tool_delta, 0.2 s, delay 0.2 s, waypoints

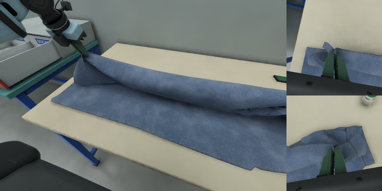R 507 203 203, 16 91 39, 92 1 -38, 4. L -251 214 462, 13 91 39, 95 0 -32, 4. Base. Head 18 46. Camera 377, 0 72 70, 100 0 0

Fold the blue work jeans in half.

R502500502499499500496 L502500502500500500496 B488500500 E497500
